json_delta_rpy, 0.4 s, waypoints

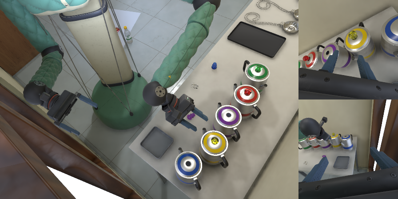R 668 117 281, 49 82 -30, 86 -51 5, 110. L 707 524 178, 37 68 -63, 31 -73 -61, 50. Camera 1045 438 981, -51 -10 -86, 9 98 -16

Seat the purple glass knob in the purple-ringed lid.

{"right": {"position": {"x": -0.5, "y": -0.1, "z": 0.1}, "rotation": {"roll": 0.1, "pitch": -0.1, "yaw": 0.0}}, "left": {"position": {"x": -32.6, "y": -19.3, "z": -20.7}, "rotation": {"roll": 6.5, "pitch": 30.9, "yaw": -7.1}}}
